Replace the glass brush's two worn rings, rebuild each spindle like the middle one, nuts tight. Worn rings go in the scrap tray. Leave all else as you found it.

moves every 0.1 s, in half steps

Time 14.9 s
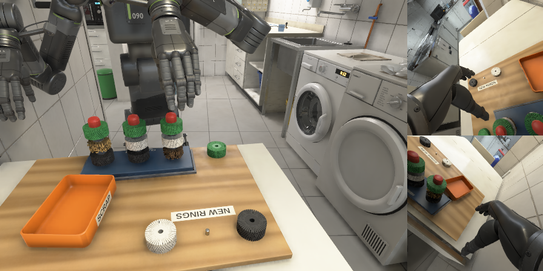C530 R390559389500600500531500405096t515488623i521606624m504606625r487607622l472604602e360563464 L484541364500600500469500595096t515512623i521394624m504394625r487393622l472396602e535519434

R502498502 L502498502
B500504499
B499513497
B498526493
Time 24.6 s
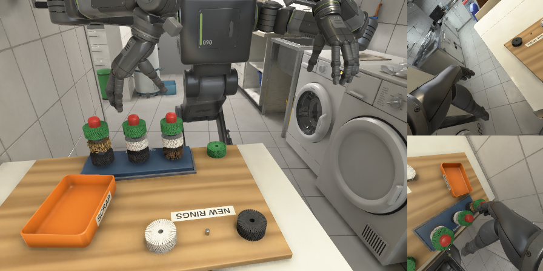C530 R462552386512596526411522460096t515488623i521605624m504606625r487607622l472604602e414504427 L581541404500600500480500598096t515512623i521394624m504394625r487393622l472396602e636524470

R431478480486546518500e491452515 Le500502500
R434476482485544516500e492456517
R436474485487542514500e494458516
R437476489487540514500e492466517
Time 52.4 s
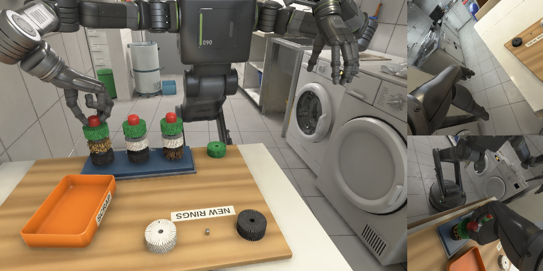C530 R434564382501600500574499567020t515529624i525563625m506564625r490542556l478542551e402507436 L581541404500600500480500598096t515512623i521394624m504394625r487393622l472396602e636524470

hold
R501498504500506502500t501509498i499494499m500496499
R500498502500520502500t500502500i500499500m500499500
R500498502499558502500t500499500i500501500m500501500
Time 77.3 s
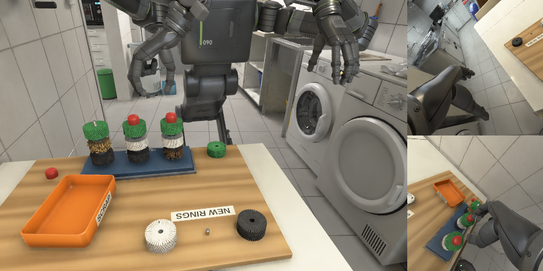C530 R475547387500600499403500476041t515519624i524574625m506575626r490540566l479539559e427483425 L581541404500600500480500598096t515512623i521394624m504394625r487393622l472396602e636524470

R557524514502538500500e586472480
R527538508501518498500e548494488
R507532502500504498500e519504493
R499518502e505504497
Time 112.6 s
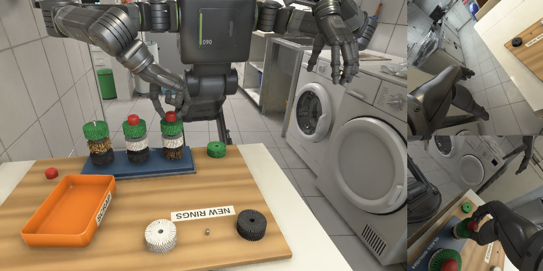C530 R481563388499600500592501540020t515530623i524565625m507566624r490542556l478542551e407512431 L581541404500600500480500598096t515512623i521394624m504394625r487393622l472396602e636524470

R500498502500382498500e591504436
R500498502500402500500
R501498504500446502500e548490471
R501498504t500512497i499495499m499493498r500501499
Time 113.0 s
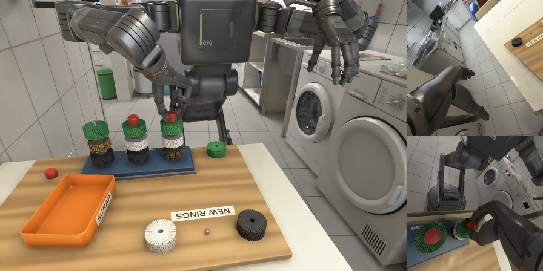C530 R481563388500600500549500587020t515530623i524564624m506566624r490542556l478542551e421512422 L581541404500600500480500598096t515512623i521394624m504394625r487393622l472396602e636524470

hold
hold
R500498502500506500500t500507498i499498499m500497499
R500498502500518500500t500501500i500500499m501500500
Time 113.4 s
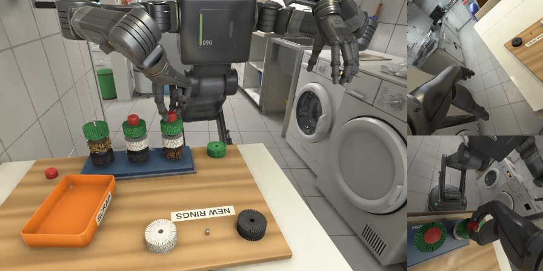C530 R481563388500600500550500587021t515529624i524564625m506565624r490543556l478542551e421511422 L581541404500600500480500598096t515512623i521394624m504394625r487393622l472396602e636524470

R500498502500558500500t500499500i500501500m501501500
R500498502500598500500t500499500i500502500m500502500e427500545
R497498503500620500500t501499500i500502501m500503500
R497498503500622498500t501498500i500503500m500503500e416488569
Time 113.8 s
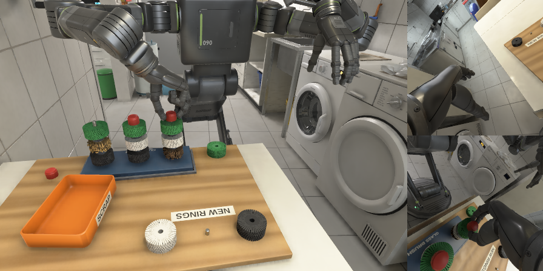C530 R481564388499600500590501543025t514527624i524567625m506568625r490543556l478542551e408511430 L581541404500600500480500598096t515512623i521394624m504394625r487393622l472396602e636524470

R500496502500610498500t500495500i500505500m500505500r500498504l500499501
R502496501500600498500t500495500i500505500r500499504l501498505e451476551
R502498501500590498500t500496500r500498507l500498504
R500498502500584498500m500501501r500499505l501498504
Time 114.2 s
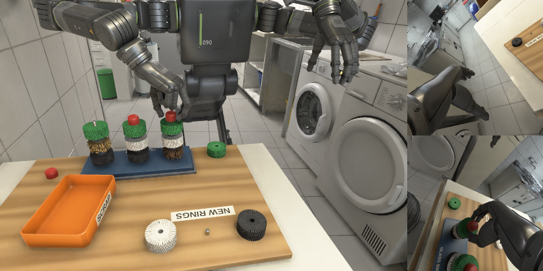C530 R481563388500600500596500471035t515522624i524572625m506572625r490541560l478540554e397507441 L581541404500600500480500598096t515512623i521394624m504394625r487393622l472396602e636524470

R500498502500580500500m500501501r500500504l501498503
R500496502500578500500t500499500i500501500r500500502l501499503
R500496502500580500500r500500502e505478495
R500498502500580500500r500500502
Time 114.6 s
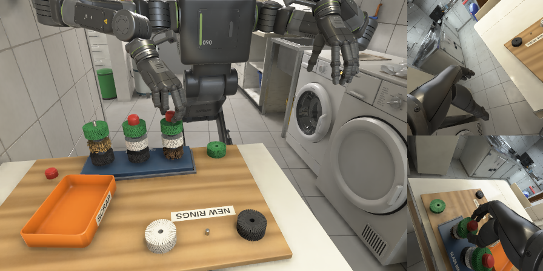C530 R481564389500600501565500424037t515521624i524573625m506573625r490540564l479538558e396504443 L581541404500600500480500598096t515512623i521394624m504394625r487393622l472396602e636524470

R502496501500582500500l500500501
R502498501500592500500e543484456
R502498500500602500500l500501501
R500498500500612502500
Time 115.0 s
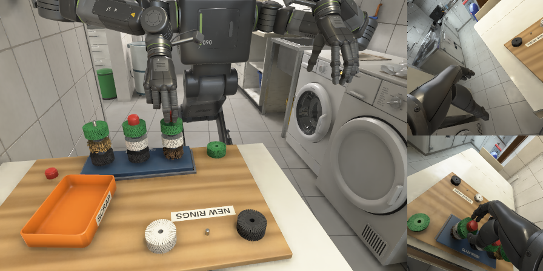C530 R481563389501600501505501400037t515521624i524573625m506573625r490541566l479539559e404501435 L581541404500600500480500598096t515512623i521394624m504394625r487393622l472396602e636524470

R500498500500618502500e597482428
R500498502500622502500
R500498502500624502500e608480444
R501498504502624501500e610454460 Le500498500
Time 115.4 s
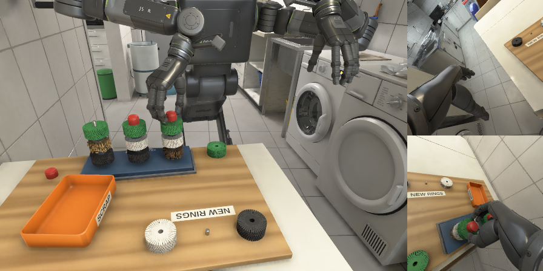C530 R481564388501600500427501432037t515521624i524573625m506573625r490541566l479539559e424498422 L581541404500600500480500598096t515512623i521394624m504394625r487393622l472396602e636524470

R501496504502622501500e605440476
R501496504500590502500e574450490
R500496502500542502500
R499496502500510500500
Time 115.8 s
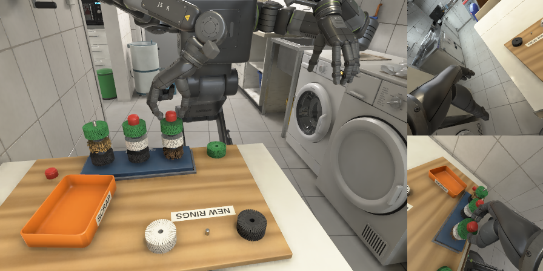C530 R481563388500600500401500487037t515521624i524573625m506573625r490541566l479539559e439488419 L581541404500600500480500598096t515512623i521394624m504394625r487393622l472396602e636524470

hold
hold
R498498500502496500500m500499500
R500498500502492500500t500506501i500494501m500493500
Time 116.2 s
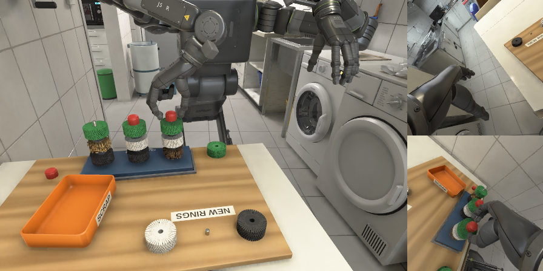C530 R481563389500600500401500487037t515521624i524573625m506573625r490541566l479539559e439488419 L581541404500600500480500598096t515512623i521394624m504394625r487393622l472396602e636524470

R500498502500488500500t500511501i500489501m500488500
R499498502498484499500t500511500i500488500m500489500
R499498502500476498500t500505500i500493500m500494500
R498498500500462500500t500505498i499498499m500498498
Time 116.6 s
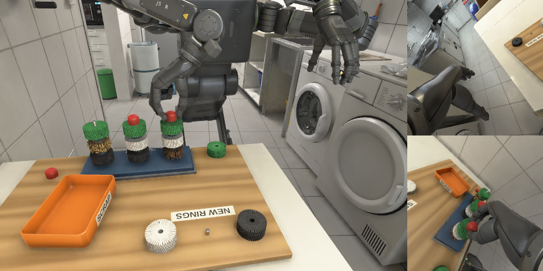C530 R481563389501600500403501475022t515527625i525564626m506564626r490541566l479539559e437488420 L581541404500600500480500598096t515512623i521394624m504394625r487393622l472396602e636524470

R498500500500430500500t501511496i499496498m500496497r500500498l500500498e463486518
R499500502500402500500t501518494i498493497m500493496r500500497
R499496502500386500500l501500497
R499496502500384498500r500500497e403506547
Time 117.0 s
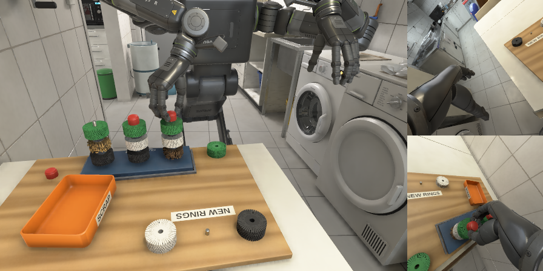C530 R481563389500600501437501422021t515528624i524564625m506564625r490541563l479539557e425486425 L581541404500600500480500598096t515512623i521394624m504394625r487393622l472396602e636524470

R499496502500382498500i499492498r500500497l501501498
R499494502498384499500l500500498e401520564
R499494502498394499500t500516496r500500497l500500498
R499494502500402498500
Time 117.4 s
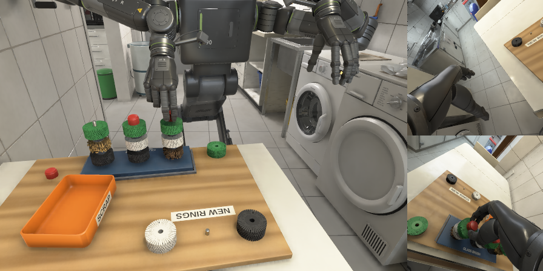C530 R481563389500600500515500401020t515529624i524564626m506564625r490540560l479540555e405490437 L581541404500600500480500598096t515512623i521394624m504394625r487393622l472396602e636524470

R498494500500412500500t500515496m499492497r500501497l500501498e454518540
R498494500500424498500
R498494500500430498500
R500494500500434498500r499501498l500501498e485524508
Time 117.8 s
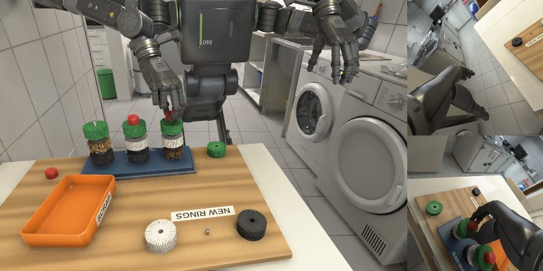C530 R481563389500600500562500422020t515529624i524565626m506564625r490541558l479541553e398494443 L581541404500600500480500598096t515512623i521394624m504394625r487393622l472396602e636524470

R500494500500434498500e489542499
R500492500501432498500e493558489
R500492500500430500500e504558483 Le500502500
R500492500500422500500e514560474
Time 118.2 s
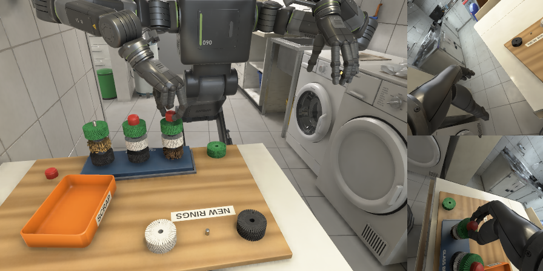C530 R481563388500600500594500466020t515529624i524564626m505564625r490542556l478542551e397504442 L581541404500600500480500598096t515512623i521394624m504394625r487393622l472396602e636524470

R499494502500408500500e533550459
R499500502502394500500
R500500502500386500500
R500500502500384500500
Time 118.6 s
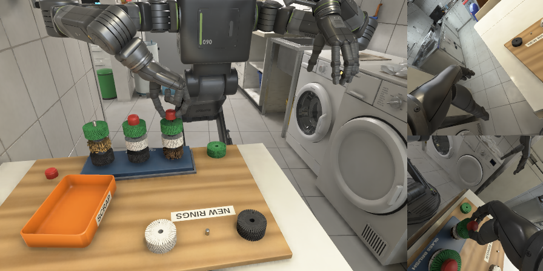C530 R481562388500600500593500538020t514529624i524564626m505564625r490542556l478542551e407512431 L581541404500600500480500598096t515512623i521394624m504394625r487393622l472396602e636524470

R500498502500382500500e591500436
R500496502500398500500e584486448
R500496502500442500500
hold
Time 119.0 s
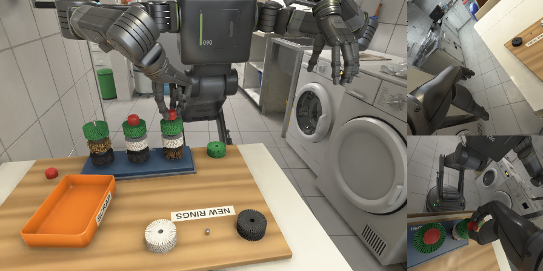C530 R481562388501600501549499587020t514529624i524564626m505564625r490542556l478542551e422511421 L581541404500600500480500598096t515512623i521394624m504394625r487393622l472396602e636524470

hold
R499498502
R500496502
R500494502
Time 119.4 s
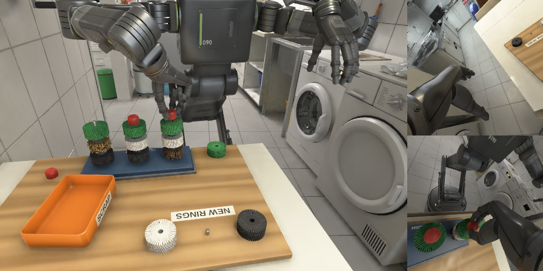C530 R481562388501600501549499587020t514529624i524564626m505564625r490542556l478542551e422511421 L581541404500600500480500598096t515512623i521394624m504394625r487393622l472396602e636524470

R499492502
hold
hold
R500498502
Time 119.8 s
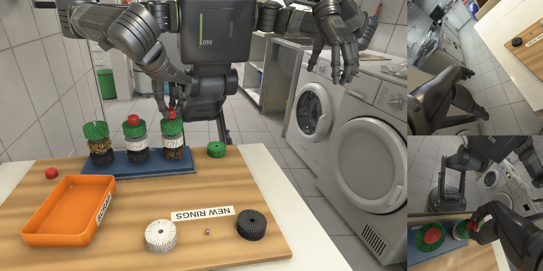C530 R481561389501600501549499587020t514529624i524564626m505564625r490542556l478542551e422511421 L581541404500600500480500598096t515512623i521394624m504394625r487393622l472396602e636524470

hold
hold
R501478498
R504462491498504500500
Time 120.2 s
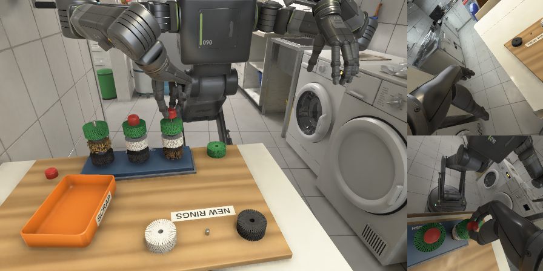C530 R481560388500600501549499587020t514529624i524564626m505564625r490542556l478542551e422510421 L581541404500600500480500598096t515512623i521394624m504394625r487393622l472396602e636524470

R514478474498530500500
R524508455500560500500e502502500
R529530441500578500500e498510500
R532538432500586500500e498516500
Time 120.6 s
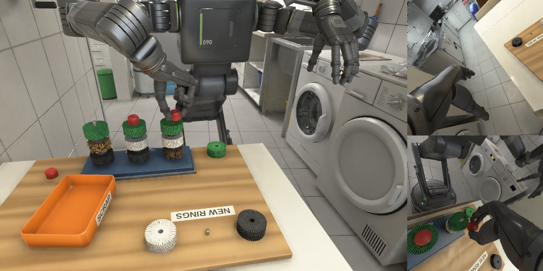C530 R485560379500600500576500564020t514529624i524564626m505564625r490542556l478542551e423510421 L581541404500600500480500598096t515512623i521394624m504394625r487393622l472396602e636524470

R534542430500588500500e501518498
R535542427500588500500e504514499
R536542429498588500500e504510499
R534542430498588500500t502514496i498491497m501492497r500501500e509506496
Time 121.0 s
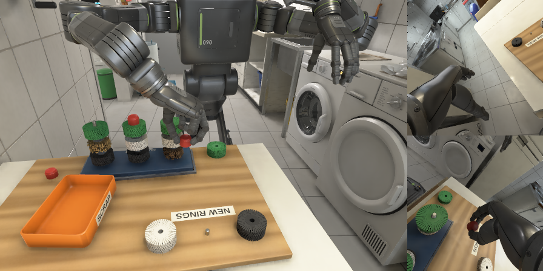C530 R493570364499600501600500506020t514529624i524564626m505564625r490542556l478542551e424513420 L581541404500600500480500598096t515512623i521394624m504394625r487393622l472396602e636524470

R534542430498586499500e518498491
R535540427498588499500
R536540429498586500500
R534540432496584501500
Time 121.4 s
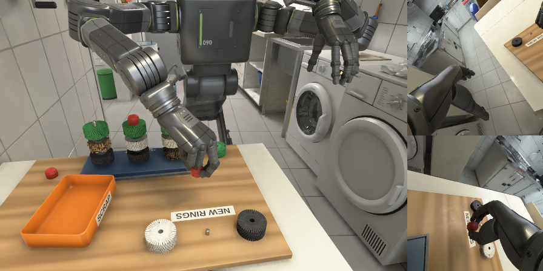C530 R500579349500600502584501447020t514529624i524564625m507564625r490543556l478542551e430512417 L581541404500600500480500598096t515512623i521394624m504394625r487393622l472396602e636524470

R529546443496572501500e575480477
R522550455498556500500
R512556474498532500500
R504562493
